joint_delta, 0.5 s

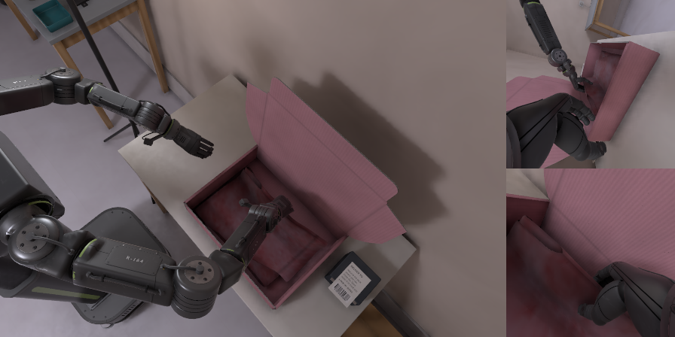R joints 87 63 -123 78 73 -19 33, 566 -435 72, 0 0 -100, 100 1 0, 20, tips 13 23 104, 18 56 105, 4 55 105, -10 56 102, -23 57 91. L joints 53 14 -74 92 41 -43 -25, 519 -134 143, 54 -14 -83, 3 99 -14, 37, tips 13 -14 104, 17 -63 106, 4 -64 105, -10 -65 102, -23 -66 92. Torso joints 743. Base. Camera 246 -564 1140, 32 25 -92, 71 -70 6

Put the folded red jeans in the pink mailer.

R488478502466534512472503t500499500i500501500m500501500r500501500l500501500 L497398489398463511510499t500501500i500500500m500500500r500499500l500500500
